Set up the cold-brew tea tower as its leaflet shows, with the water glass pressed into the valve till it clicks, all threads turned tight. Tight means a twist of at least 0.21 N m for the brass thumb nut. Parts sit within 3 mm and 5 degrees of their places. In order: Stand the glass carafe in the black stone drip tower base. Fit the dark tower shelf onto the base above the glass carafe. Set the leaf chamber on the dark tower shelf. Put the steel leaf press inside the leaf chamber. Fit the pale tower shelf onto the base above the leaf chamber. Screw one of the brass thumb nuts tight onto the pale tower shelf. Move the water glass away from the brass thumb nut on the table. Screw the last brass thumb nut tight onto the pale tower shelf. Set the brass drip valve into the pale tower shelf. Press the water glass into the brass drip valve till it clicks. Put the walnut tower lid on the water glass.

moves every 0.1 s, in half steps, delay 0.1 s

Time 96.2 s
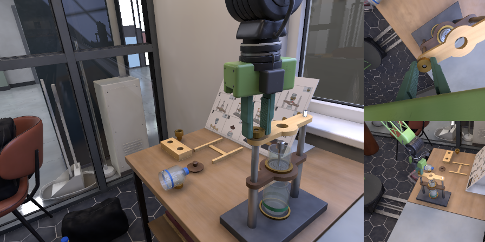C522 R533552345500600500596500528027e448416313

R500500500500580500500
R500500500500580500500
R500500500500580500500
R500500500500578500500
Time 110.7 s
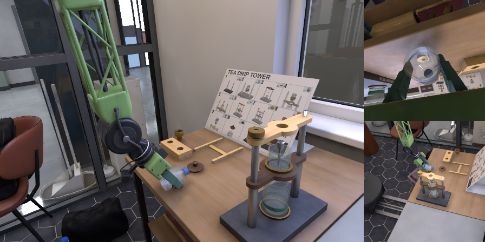C522 R488606389546584529446500584056e441439357

hold
R500498500
R500494500
R505486497
R510478492
R525478481
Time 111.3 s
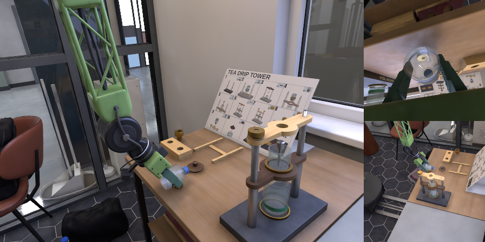C522 R488605389546584529446500584055e441438356

R540482468
R553492457
R560500453
R555504457
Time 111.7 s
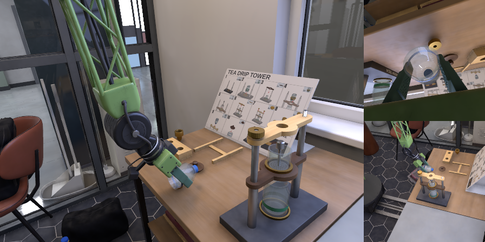C522 R497601383546584529446500584055e445436348

R541506466
R523504481
R510506492
R503512497
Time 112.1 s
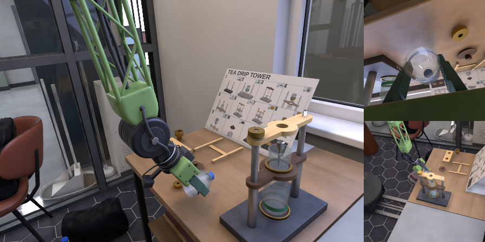C522 R506602375546584529446500584055e450437341

R503520497
R502524499
R500522500
R500518500
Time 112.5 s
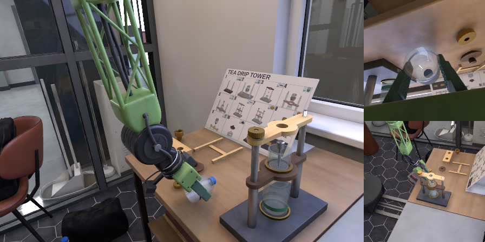C522 R507606375546584529446500584055e453441341

R500514500
R500510500
hold
hold
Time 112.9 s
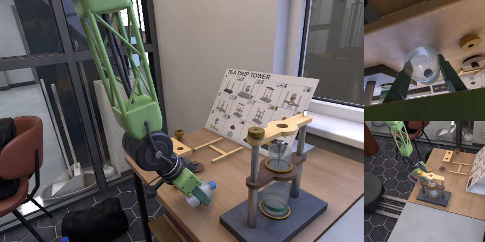C522 R507609375546584529446500584055e454444342

hold
R500500500500500500524
hold
hold
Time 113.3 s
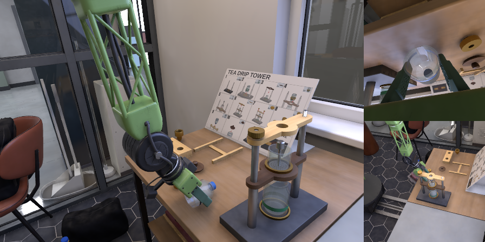C522 R507610375546584529446500584065e454444342

hold
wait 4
R498498500
R497494497
R491484494
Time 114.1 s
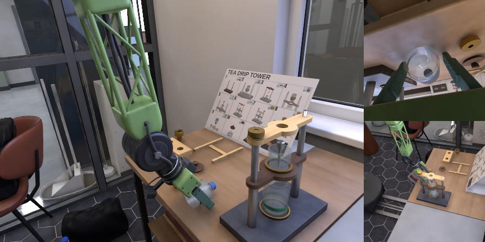C522 R507609375546584529446500584080e454444342

R486474490
R478462489498500501500
R473456492495496503500
R475456502491490504500
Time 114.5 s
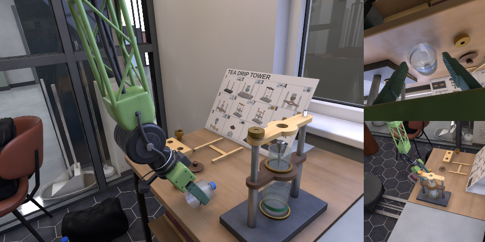C522 R503602373545584528446501584080e451438341

R477464511486484507500
R478470526481478510500
R479476536477472511464
R482482541474466512500
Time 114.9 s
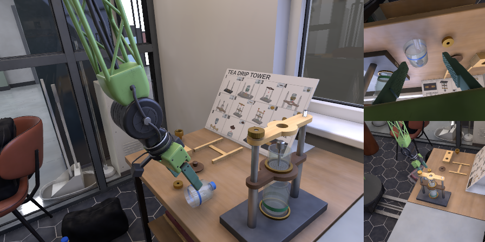C522 R498595375538589525437506577080e444429341

R483490539475464517500
R484502535475466519500
R482514531475466519500
R483528527478466522500
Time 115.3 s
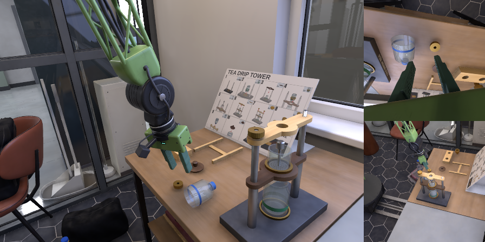C522 R494594385520597513416510553044e440427347

R484536523480470522500
R490534518483476519500
R491526512488482516500
R494514507493488511500
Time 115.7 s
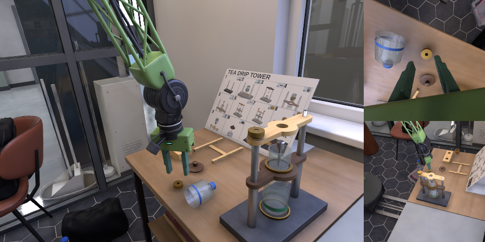C522 R491601389504600502406503533044e442436353

R497508503497494505500
hold
hold
R500500500
hold
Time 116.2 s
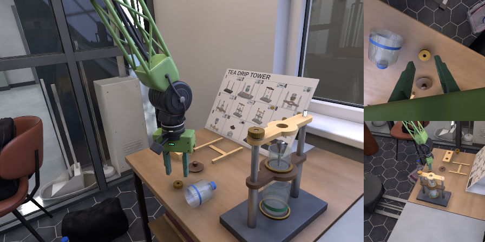C522 R490602390500600500404500529044e443439355

R500502500
R500506500
R500512500
R499526498
R497542497
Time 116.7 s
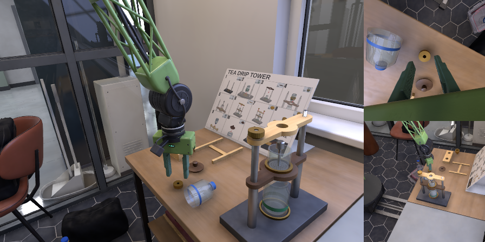C522 R490604390500600500404500529044e443440355

R498546500
R500538500
R500522500
R500510500
